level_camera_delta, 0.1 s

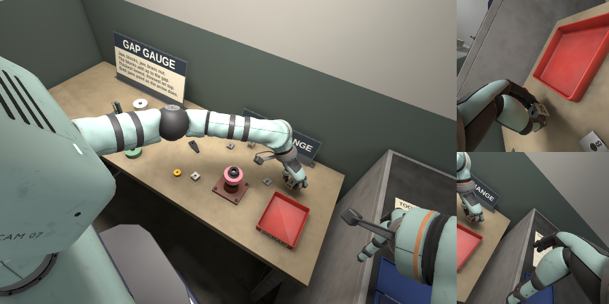R 302 413 147, 0 100 0, 75 0 66, 81, tips 13 -10 103, 18 89 104, 3 90 105. L 255 645 404, 12 98 13, -74 0 67, 19, tips 13 -24 104, 18 -55 105, 3 -57 105. Base. Camera 1507, 6 78 63, 100 -8 0

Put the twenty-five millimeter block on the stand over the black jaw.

R499500500500500500500 L500457500499501500486t501486496i499511497m500504499 B500500500
